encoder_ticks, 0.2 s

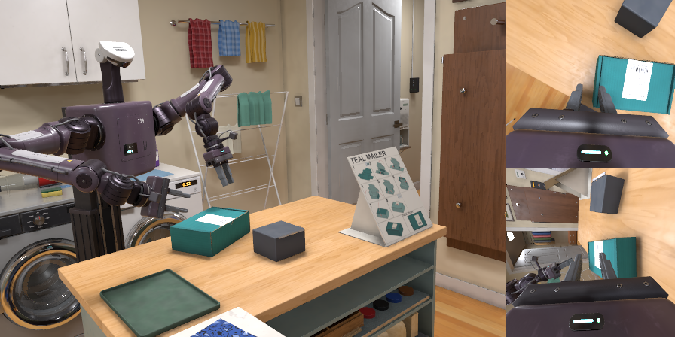R joints 60 89 -74 113 -21 36 145, 490 -224 1035, 37 85 -38, -1 -41 -91, 32. L joints 128 30 -118 123 -65 3 -1, 455 93 1023, 34 -1 -94, -2 -100 0, 30. Torso joints 730. Base. Camera 1214 -1204 1366, -44 88 -20, 90 44 -5
2732,3061,1203,3334,1814,2461,3694,32,3507,2386,704,3451,1308,2082,2039,30,730,0,0,2048

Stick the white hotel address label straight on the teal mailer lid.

2731,3059,1202,3332,1815,2462,3692,32,3563,2508,685,3542,1281,2094,2001,30,731,0,0,2048
